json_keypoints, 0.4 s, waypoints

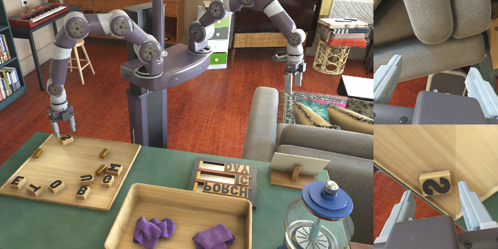R -146 -525 67, 1 0 -100, -12 -99 0, 64. L 568 234 258, 16 0 -99, 0 -100 0, 94. Base. Camera 1038 -1120 895, -53 66 -54, 77 64 3
{"right": {"points": [-146.7, -525.9, 186.8, -140.9, -483.8, 67.0, -150.6, -566.9, 66.6]}, "left": {"points": [549.1, 233.5, 376.8, 567.7, 176.7, 258.2, 567.7, 290.7, 258.4]}, "base": [0.0, 0.0, 0.000]}

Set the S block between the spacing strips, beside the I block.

{"right": {"points": [-147.7, -525.5, 158.0, -142.5, -486.2, 37.9, -153.8, -565.1, 38.0]}, "left": {"points": [548.7, 233.7, 377.0, 567.4, 176.9, 258.4, 567.3, 290.9, 258.5]}, "base": [-0.1, 0.0, 0.000]}
